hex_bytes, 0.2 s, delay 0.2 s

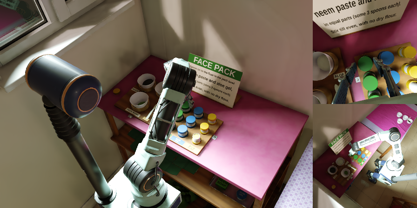R 3 1084 1032, 14 98 16, 78 -1 -63, 63. Base. Camera 1146, -10 72 69, 99 13 0

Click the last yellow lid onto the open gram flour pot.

7BA5DC79082D8267088BC800800800
